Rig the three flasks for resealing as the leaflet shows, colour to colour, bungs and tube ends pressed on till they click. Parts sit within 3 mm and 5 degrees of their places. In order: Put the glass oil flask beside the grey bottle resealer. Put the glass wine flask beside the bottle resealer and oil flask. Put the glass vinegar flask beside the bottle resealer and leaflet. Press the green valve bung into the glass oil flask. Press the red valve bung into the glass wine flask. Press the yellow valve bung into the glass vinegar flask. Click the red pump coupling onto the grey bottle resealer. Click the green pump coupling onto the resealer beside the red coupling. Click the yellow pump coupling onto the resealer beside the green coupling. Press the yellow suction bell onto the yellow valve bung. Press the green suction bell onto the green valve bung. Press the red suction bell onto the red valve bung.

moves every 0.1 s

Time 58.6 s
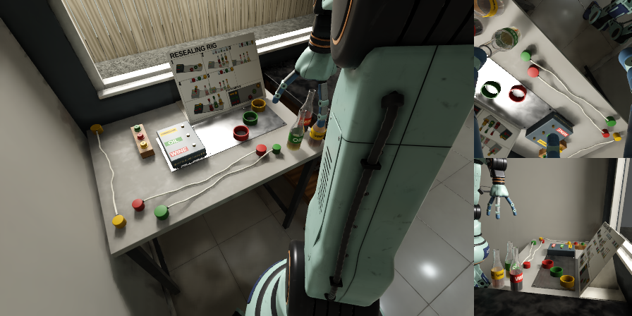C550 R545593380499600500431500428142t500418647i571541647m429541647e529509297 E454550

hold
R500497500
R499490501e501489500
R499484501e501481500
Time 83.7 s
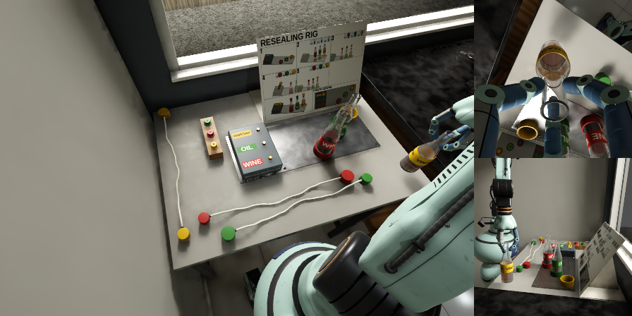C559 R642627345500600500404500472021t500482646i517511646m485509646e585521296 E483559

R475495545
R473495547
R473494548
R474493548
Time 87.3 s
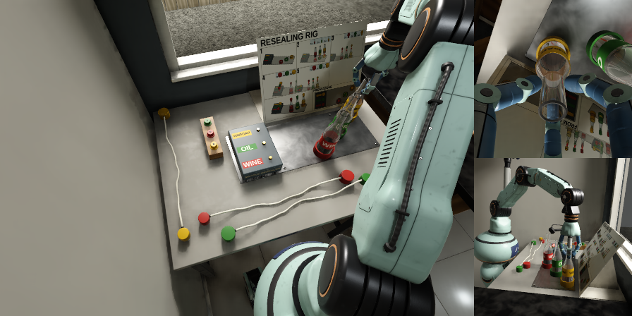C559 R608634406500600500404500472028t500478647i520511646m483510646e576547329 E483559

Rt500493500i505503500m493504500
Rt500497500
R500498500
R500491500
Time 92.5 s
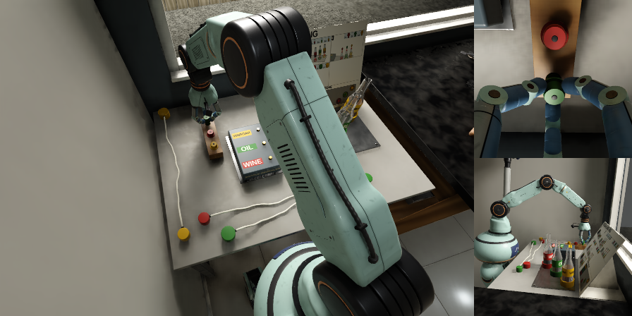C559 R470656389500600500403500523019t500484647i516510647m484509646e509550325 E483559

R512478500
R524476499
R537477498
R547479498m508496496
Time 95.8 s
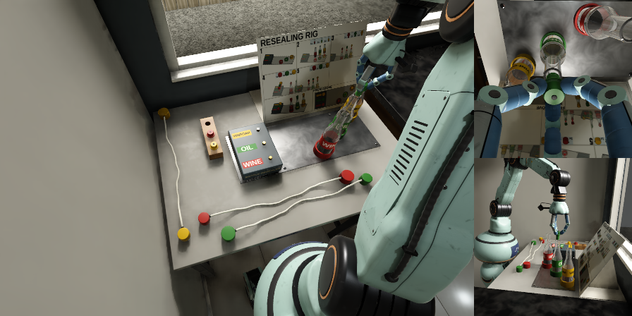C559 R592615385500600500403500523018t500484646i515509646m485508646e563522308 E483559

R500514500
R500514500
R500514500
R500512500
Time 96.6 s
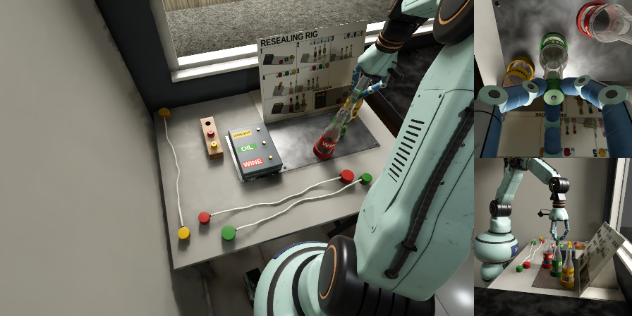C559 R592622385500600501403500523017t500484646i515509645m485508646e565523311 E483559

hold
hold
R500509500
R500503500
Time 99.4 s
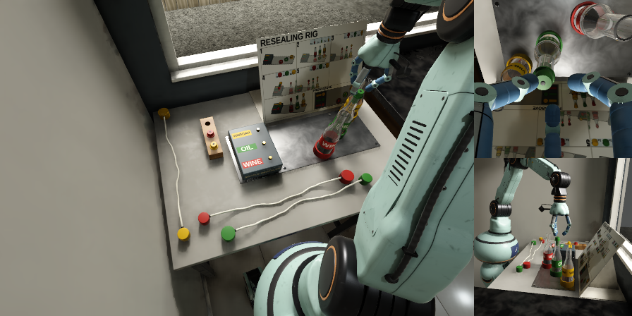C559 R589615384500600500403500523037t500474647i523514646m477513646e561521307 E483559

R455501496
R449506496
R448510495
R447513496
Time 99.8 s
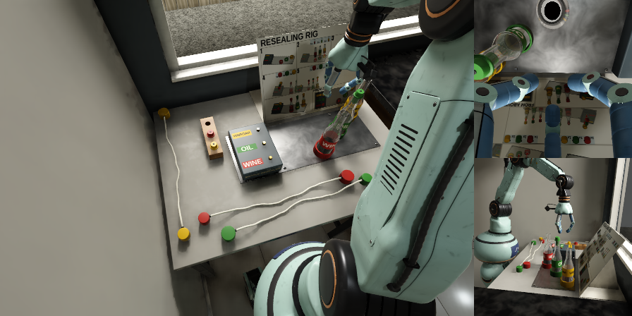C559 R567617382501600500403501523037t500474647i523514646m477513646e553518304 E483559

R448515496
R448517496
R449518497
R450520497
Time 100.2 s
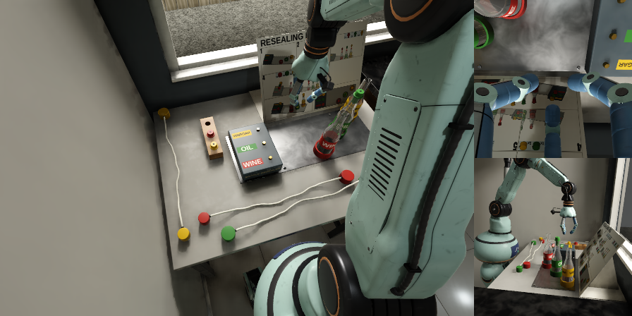C559 R544624381501600500403501523037t500474647i523514646m477513646e545518305 E483559

R450522497
R450522498
R450522498
R450522498
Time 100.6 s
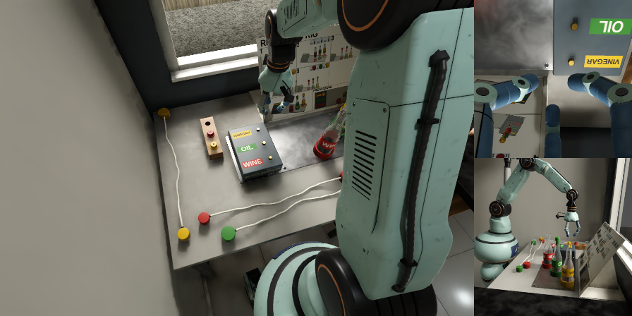C559 R523634379501600499403501523037t500474647i523514646m477513646e536522309 E483559

R450521498
R450520497
R450520497
R450520497
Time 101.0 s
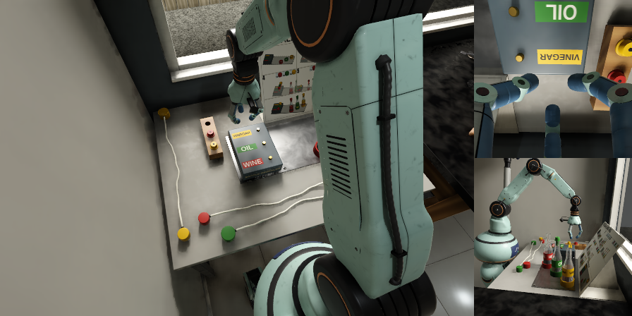C559 R501643378501600499403501523037t500474647i523514646m477513646e526528314 E483559

R450520497
R452519497
R456517498
R467513498
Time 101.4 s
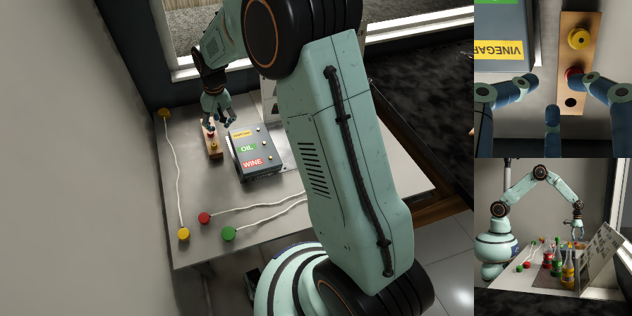C559 R480651377501600499403501523037t500474647i523514646m477513646e515536317 E483559

R479509499
R490504500
hold
hold
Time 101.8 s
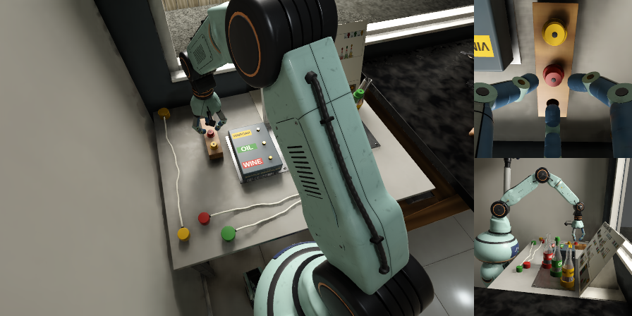C559 R474653376500600500403501523037t500474647i523514646m477513646e511538318 E483559

hold
R500504499
R500510499
R500515499
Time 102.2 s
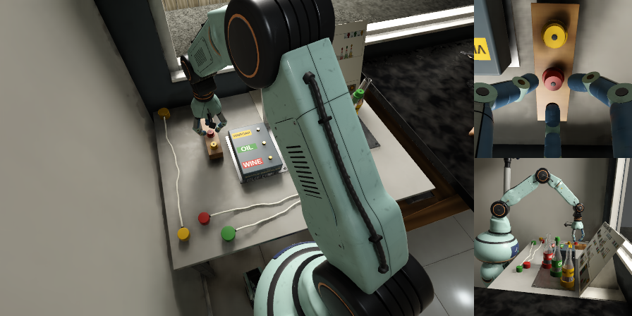C559 R474656376500600499403500523037t500474647i523514646m477513646e511539318 E483559

R500517500t500506500i497498501m503498501
R500515500
R500512500t500506500i496497500m504498500
R500506500t500506500i495497500m505497500
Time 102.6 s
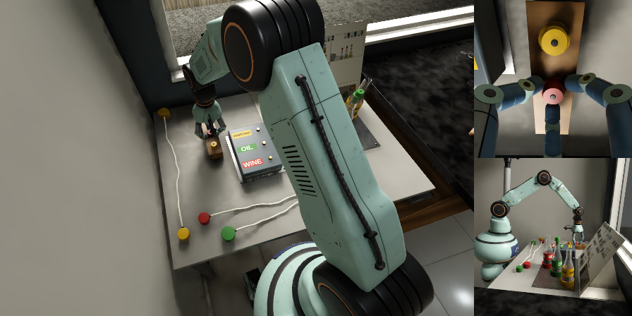C559 R474662376500600500403500523027t500480647i519511647m480511647e510543320 E483559

Rt500506500i495497500m505497500
Rt500500499i495497500m505498500
Ri500500499m505497499
R500501500t500505498i496497498m504498498
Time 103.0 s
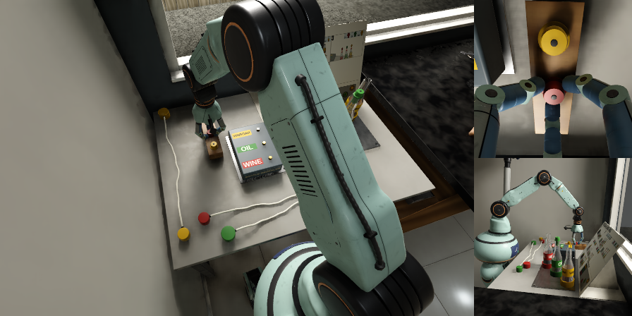C559 R474662376500600500403500523022t500481646i518510647m484509647e510543321 E483559

R501495500t500509498i491495496m508496496
R501488500
R500483500
R501480500i492495496m508496496
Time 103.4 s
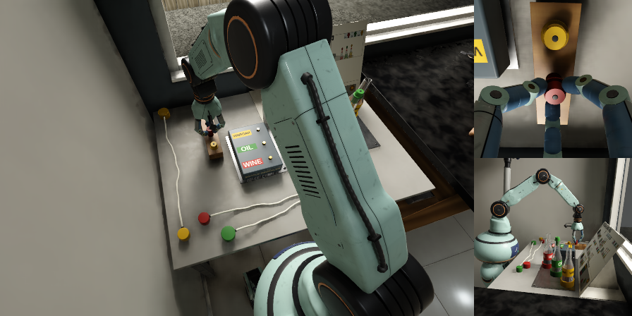C559 R474657376500600500403500523019t500484647i517510647m485508647e511540319 E483559

R509478498t500506497
R519475498i491494496
R532474496
R543476494
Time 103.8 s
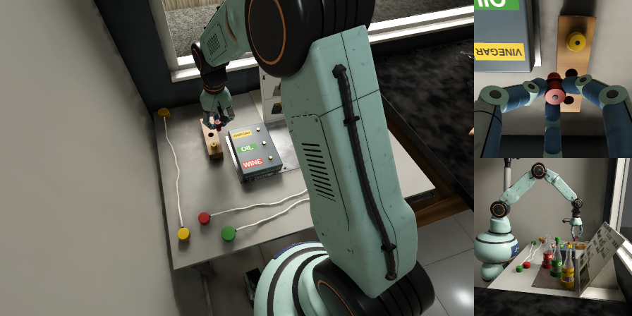C559 R485646375500600500403500523019t500485647i517510647m485508646e517532314 E483559

R547478494t500507497m509496496
R548479494
R548480494
R548480493
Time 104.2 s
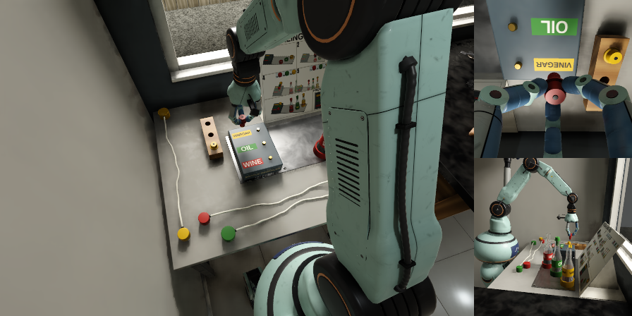C559 R506637372499600500403499523018t500485646i517510647m485508646e528522308 E483559

R549479493
R549478494
R548478494
R548478494
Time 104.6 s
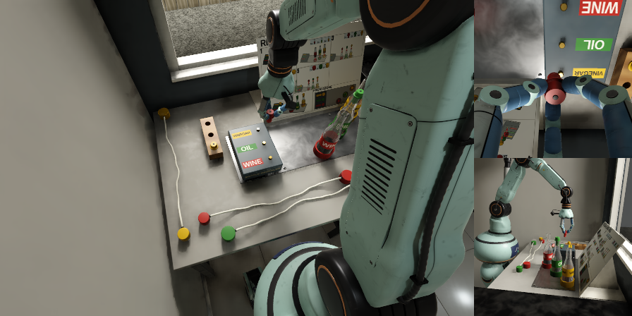C559 R524628370499600500403499523018t500485646i517510647m485508646e538515300 E483559

R548478494
R548478494
R548478494i491495496m508497497
R548479494
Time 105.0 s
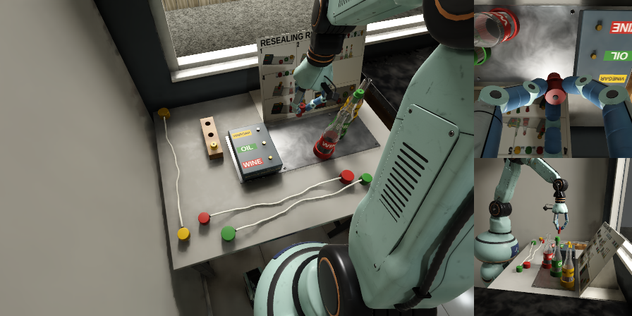C559 R545619367499600500403499523018t500485646i517510647m485508646e546511292 E483559

R548479495
R548480495
R546482494
R542484495
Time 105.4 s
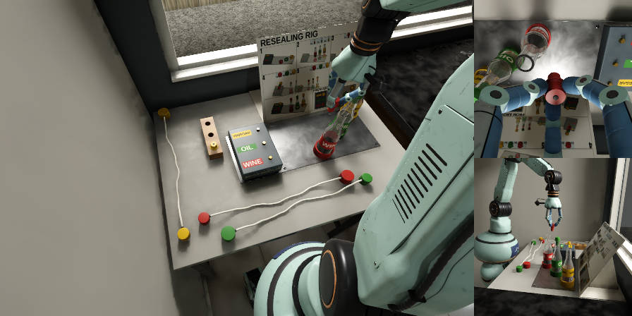C559 R568609365499600500403499523018t500485646i516510647m485509647e551509288 E483559

R533488496
R521493498
R510497499
hold
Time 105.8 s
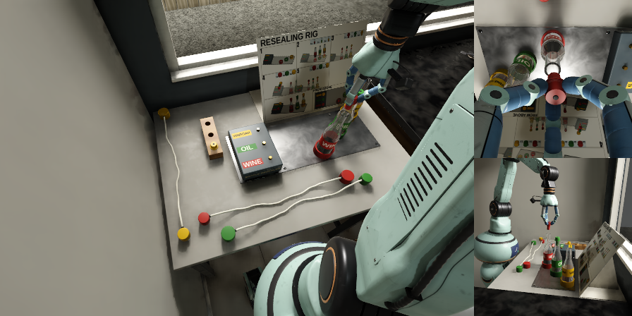C559 R576606364499600500403499523018t500485646i516510647m485509647e553509287 E483559

R500500500
hold
R500501500t500508496i488493494m510497495
R500507501t500512494i483490491m515494492
R501512501t500513494i482490490m516493492
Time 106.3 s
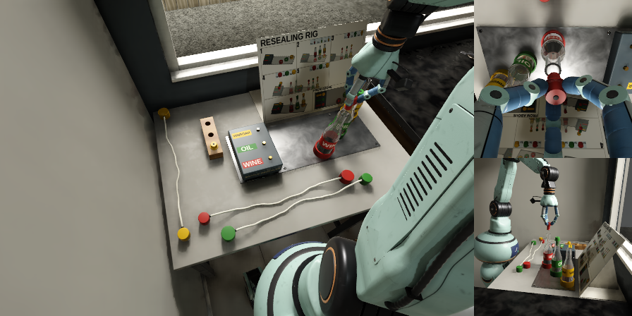C559 R576607364500600500403500523018t500485646i516510647m486509647e553509288 E483559

R501514501
R500514501t500512494m516493491
R500515500m516492491
R500515500
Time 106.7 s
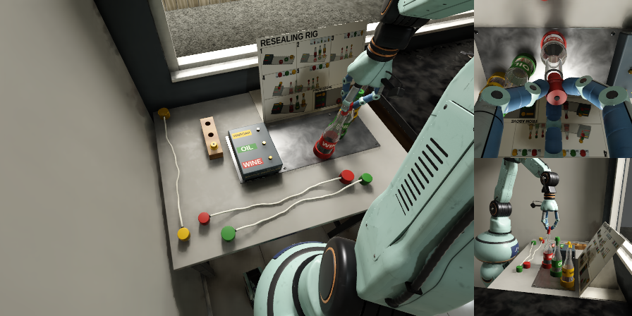C559 R576613364500600500403500523017t500487646i516511647m486509647e554510290 E483559

R501514500
R500514500
R500512500
R500510500m515493492
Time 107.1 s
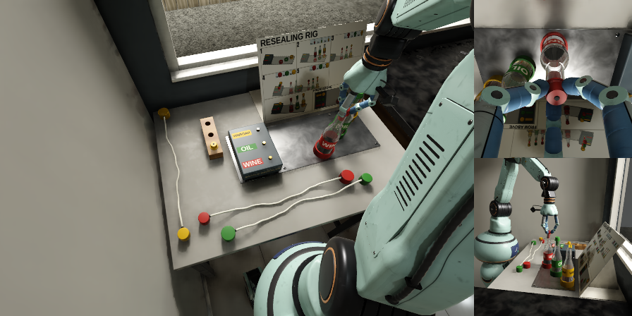C559 R577619364500600500403500523017t500487646i516511647m486509646e555511293 E483559

R500513500
R500516500i484489491m515491491
hold
hold
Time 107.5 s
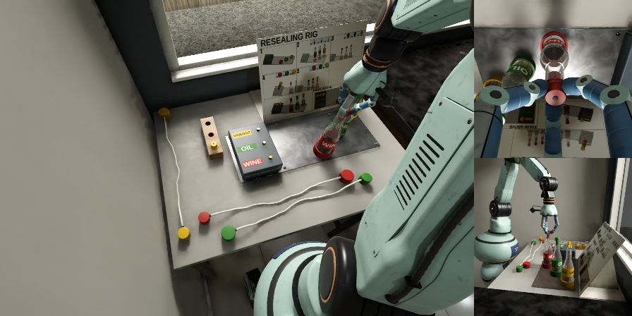C559 R577619365500600501403499523017t500486646i516510645m486508645e555512294 E483559

hold
R499510501
R499504501
R500498500
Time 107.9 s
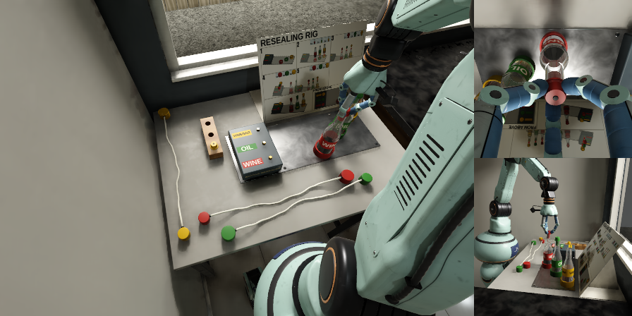C559 R577619365499600500403499523017t500486646i516510646m486509645e555512293 E483559

R500493500
R500493500
hold
hold
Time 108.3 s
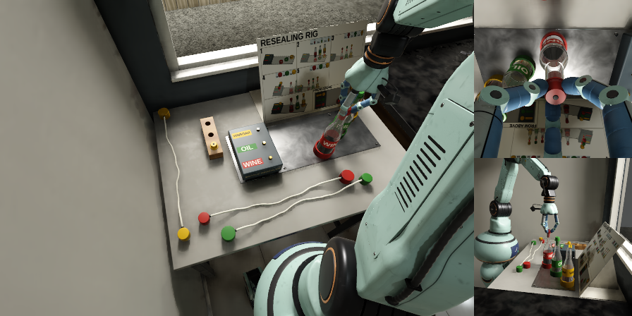C559 R577617364500600500403500523017t500486646i516510646m485508646e555511292 E483559

hold
R500501500
R500504500
R500505500
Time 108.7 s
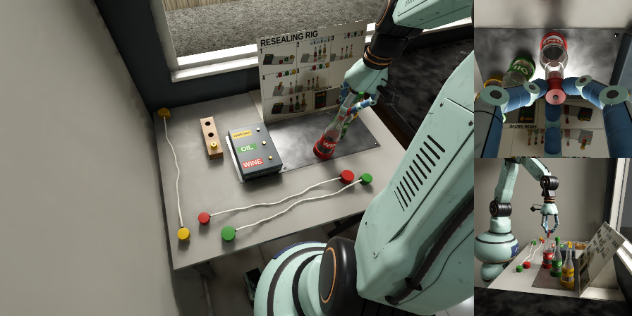C559 R577618364500600500403500523017t500486646i516510646m485508646e555511292 E483559

R500504500t500509496i487492494m512494494
R500501500t500503498i496497498m504498498
R500500500t500499500i501501500m499501500
Rt500497500i503502500m497502500
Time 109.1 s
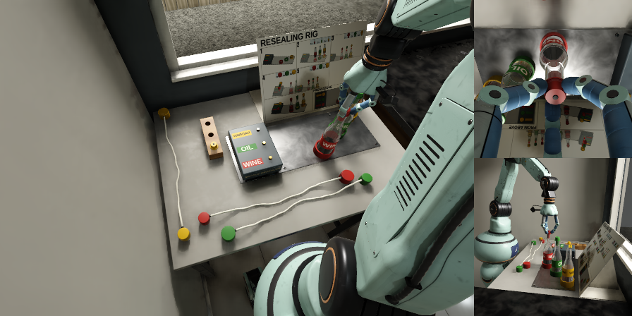C559 R577619364500600500403500523020t500484646i517510646m484509646e555511293 E483559

Rt500495500i504503500m496503500
Rt500489500i507504500m492505500
Rt500492500i505502500m495503500
Ri502501500
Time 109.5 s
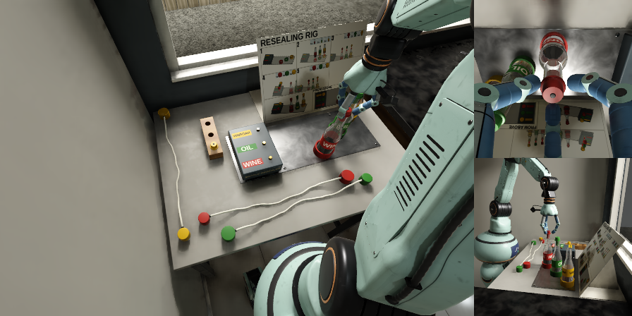C559 R577619364500600500403500523036t500475646i523514646m478513646e555511293 E483559

R500499500
R500493500
R499486500
R492484499
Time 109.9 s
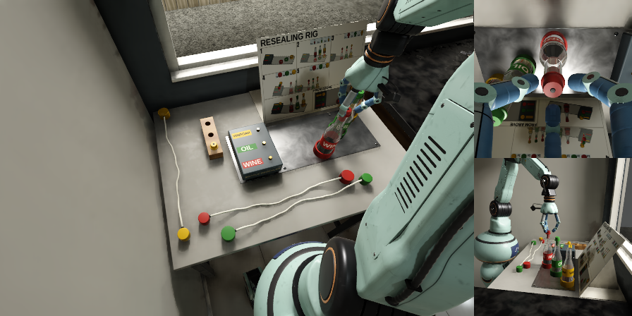C559 R576616364500600500403500523037t500474646i523514646m477513646e554511291 E483559

R482486499
R468492499
R456499499
R451506499
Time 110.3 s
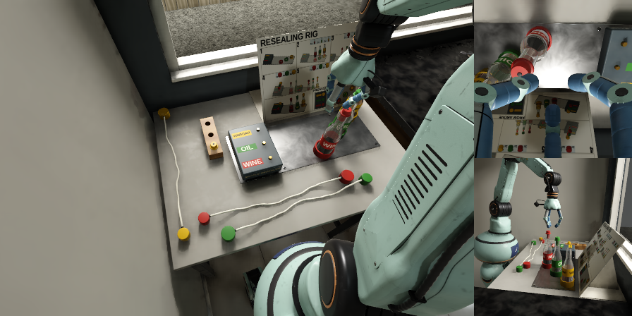C559 R563612364500600500403500523037t500474646i523514646m477513646e550509288 E483559

R450511499
R450515499
R451519500
R452522500
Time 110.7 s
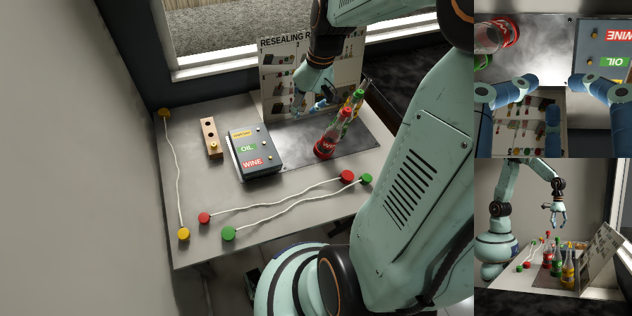C559 R542618363501600500403501523037t500474646i523514646m477513646e544510289 E483559

R453524500
R454526500
R455528501
R455528501
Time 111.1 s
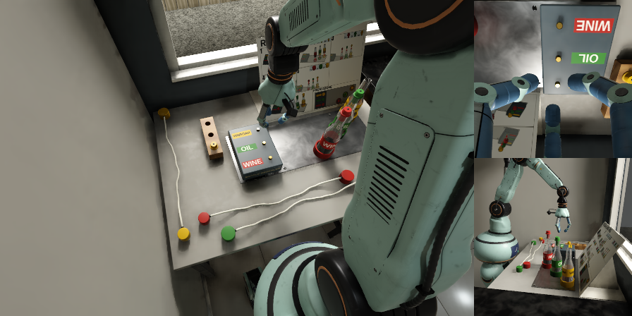C559 R522629363501600500403501523037t500474646i523514646m477513646e538514296 E483559

R455527501
R454526501
R454525501
R455524501
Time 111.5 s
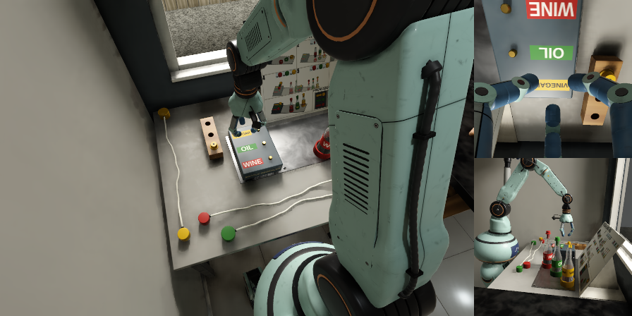C559 R502640363501600499403501523037t500474646i523514646m477513646e528520304 E483559

R454524501
R456523500
R461521500
R471516500
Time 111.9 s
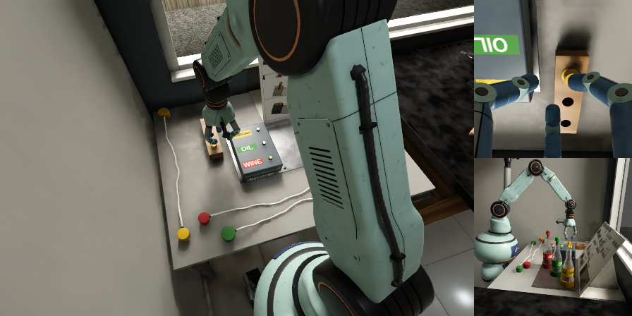C559 R485649363501600499403501523037t500474646i523514646m477513646e517528310 E483559

R481511500
R491506500
hold
hold
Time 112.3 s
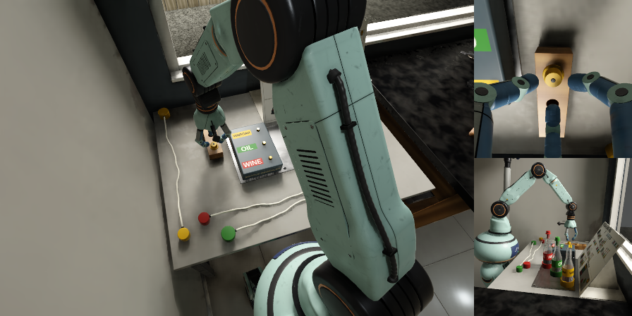C559 R478654363501600499403501523037t500474646i523514646m477513646e513531311 E483559

hold
R500504500i500499500
R500509500
R500514500
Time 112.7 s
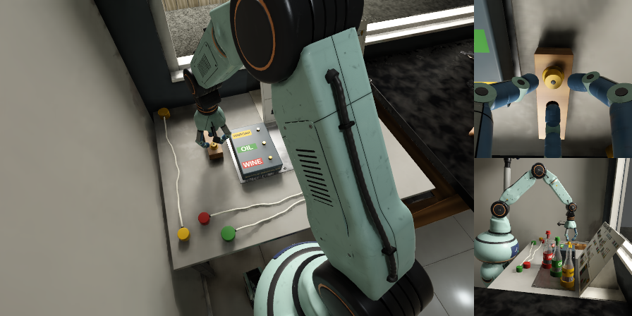C559 R478655363500600500403500523036t500474646i523513646m477513646e513532312 E483559

R500517500t500505500i496498500m503498500
R500515500
R500511500t500505500i496498500m503498500
R500506499t500505500i496498500m503498500
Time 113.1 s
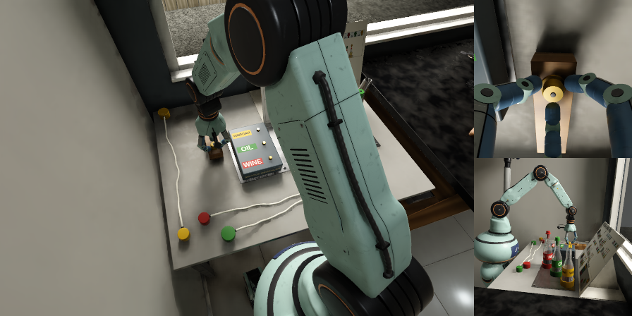C559 R478661363500600499403501523029t500478646i520512646m480511646e511535314 E483559

Rt500504500i496498500m503498500
Rt500502500i496498500m503498500
Rt500499500i501500500m504498500
Ri501500500
